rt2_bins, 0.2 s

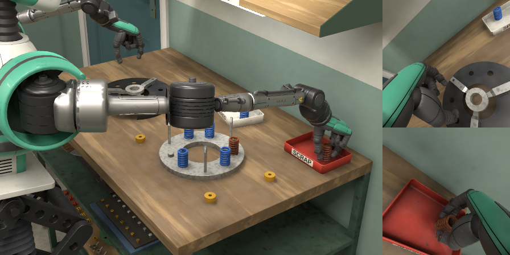R 741 -343 23, -2 -1 -100, 100 -6 -2, 22, tips 14 26 125, 24 62 126, 5 63 126, -10 43 56, -22 42 51. L 487 274 146, 1 0 -100, -100 -1 -1, 33, tips 15 -13 124, 15 -80 125, 6 -44 75, -10 -40 67, -22 -39 60. Base. Camera -251 -1190 796, 48 73 -48, 83 -55 0

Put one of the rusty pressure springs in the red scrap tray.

0 128 128 132 128 128 128 189 128 126 127 128 129 128 128 129 128 128 128 128 128 128 128 128 128 128 128 128 128 164 128 128 128 128 128 128 128 128 128 128 128 128 128 128 128 128 128 128
